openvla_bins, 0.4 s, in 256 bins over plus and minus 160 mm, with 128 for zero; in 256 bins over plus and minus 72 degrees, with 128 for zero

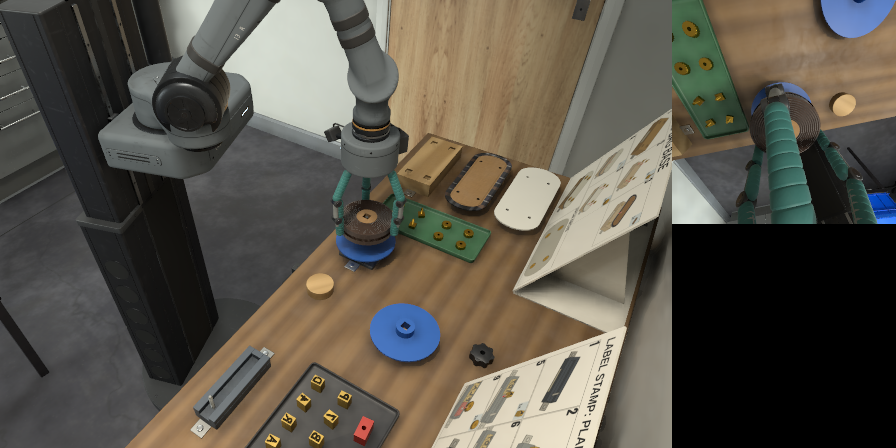R 59 -7 994, 0 75 67, -1 67 -75, 103. Base. Camera 746, -1 -74 -67

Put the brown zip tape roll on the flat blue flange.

128 146 145 128 128 128 183 128 128 128
